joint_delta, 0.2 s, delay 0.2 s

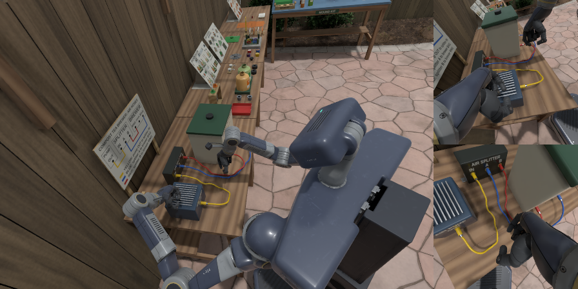R joints 3 53 -38 87 29 -111 72, 503 -2 979, -29 38 -88, 84 -34 -42, 21, tips 17 22 106, 17 72 107, 6 44 74, -10 40 66, -22 39 60. L joints 57 69 -60 74 98 -90 -25, 508 262 1021, -27 -27 -93, -70 72 0, 6, tips 17 -32 107, 18 -62 108, 6 -44 74, -10 -40 66, -22 -39 59. Torso joints 588. Base. Camera -56 417 1868, 57 -42 -71, -69 -71 -14

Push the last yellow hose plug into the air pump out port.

done
